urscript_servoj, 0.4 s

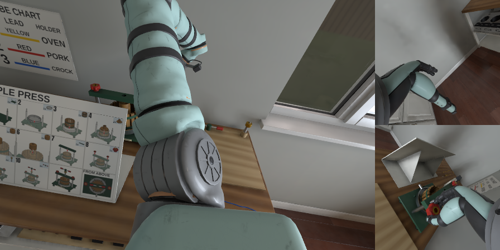R joints 144 75 99 83 -74 -111 -102, 180 -667 1038, -1 -1 -100, 96 27 -1, 28, tips 13 18 105, 18 58 105, 3 59 105. L joints -15 92 49 125 115 -93 62, 395 396 1072, 0 0 -100, -100 0 0, 81, tips 13 10 103, 18 -89 104, 3 -89 105. Torso joints 210. Base. Head -85 38. Camera 86 -86 1344, -3 -79 -62, -98 -9 17
servoj([2.5058, 1.3054, 1.7285, 1.4491, -1.2962, -1.9327, -1.7832]) # right
rq_move(165) # right
set_thumb([0.013, 0.018, 0.105]) # right
set_index([0.018, 0.058, 0.105]) # right
set_middle([0.003, 0.059, 0.105]) # right
servoj([-0.2659, 1.6038, 0.8567, 2.1827, 2.0013, -1.6195, 1.0755]) # left
rq_move(0) # left
set_thumb([0.013, 0.010, 0.103]) # left
set_index([0.018, -0.089, 0.104]) # left
set_middle([0.003, -0.089, 0.105]) # left
set_torso([0.210])
set_base([0.000, 0.000, 0.0000])
set_head([-1.4829, 0.6628])

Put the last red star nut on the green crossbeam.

servoj([2.4852, 1.2700, 1.8591, 1.3485, -1.3641, -2.0005, -1.7740]) # right
rq_move(212) # right
set_thumb([0.014, 0.035, 0.101]) # right
set_index([0.018, 0.048, 0.103]) # right
set_middle([0.003, 0.053, 0.103]) # right
servoj([-0.2660, 1.6030, 0.8581, 2.1836, 2.0021, -1.6207, 1.0762]) # left
set_head([-1.4817, 0.6627])
